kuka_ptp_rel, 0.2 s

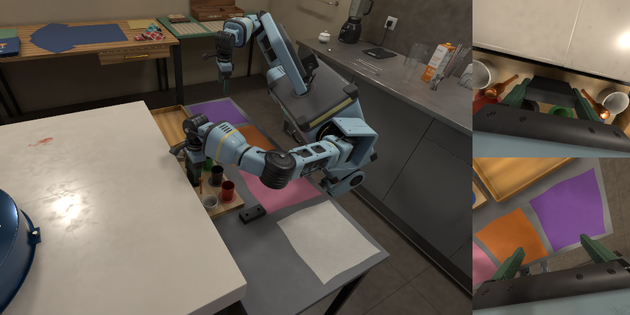R joints 16 134 41 115 133 -85 46, 419 -271 1007, 0 0 -100, 0 -100 0, 110. L joints 133 24 -88 76 90 -94 65, 633 146 865, 10 3 -99, 23 -97 -1, 80. Torso joints 263. Base. Camera 726 918 1604, -25 -72 -65, -96 27 7

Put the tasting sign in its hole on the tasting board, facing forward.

L: PTP_REL {A1 -0.45, A2 -0.12, A3 -0.12, A4 -0.15, A5 -0.32, A6 0.39, A7 -0.04}
L: GRIP(73.1)
